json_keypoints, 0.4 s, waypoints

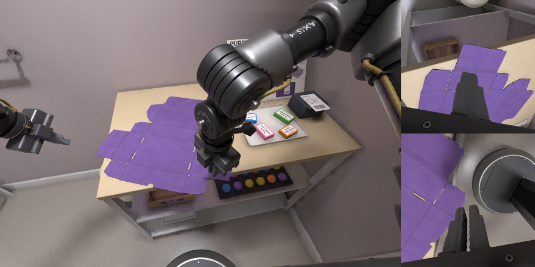R 361 -55 988, 0 0 -100, -83 -56 0, 6. L 495 404 986, 36 -20 -91, 90 -16 40, 0. Base. Head -4 49. Camera 128 -4 1409, 66 -4 -75, -7 -100 0
{"right": {"points": [360.7, -55.3, 1107.5, 371.6, -48.3, 987.5, 350.3, -62.6, 987.5]}, "left": {"points": [451.6, 427.8, 1095.7, 504.2, 402.3, 990.3, 486.1, 405.6, 982.4]}, "base": [0.0, 0.0, 0.000], "head": [-0.065, 0.849]}

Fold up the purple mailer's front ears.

{"right": {"points": [366.6, -59.0, 1103.1, 380.5, -57.6, 983.1, 352.9, -60.9, 983.1]}, "left": {"points": [484.3, 386.2, 1092.1, 506.1, 376.0, 974.1, 486.9, 381.2, 971.8]}}
